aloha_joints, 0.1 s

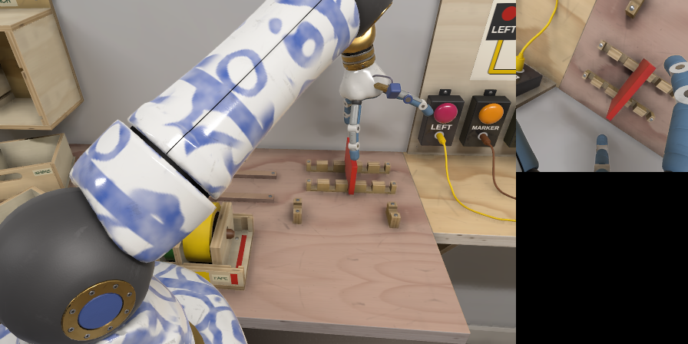R joints 45 60 44 64 -57 70 -87, 606 -308 129, 0 -28 -96, 0 96 -28, 142, tips 0 -112 126, 74 43 145, -74 43 145. Torso joints 554. Base. Camera -113 -163 527, 81 11 -58, 11 -99 -4
[0.781, 1.055, 0.763, 1.119, -0.998, 1.214, -1.522, 1.00, 0.000, -0.112, 0.126, 0.074, 0.043, 0.145, -0.074, 0.043, 0.145, 0.554, 0.000, 0.000, 0.000]

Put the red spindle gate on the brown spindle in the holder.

[0.775, 1.082, 0.744, 1.130, -1.011, 1.178, -1.504, 1.00, 0.000, -0.112, 0.126, 0.075, 0.042, 0.145, -0.074, 0.042, 0.145, 0.554, 0.000, 0.000, 0.000]
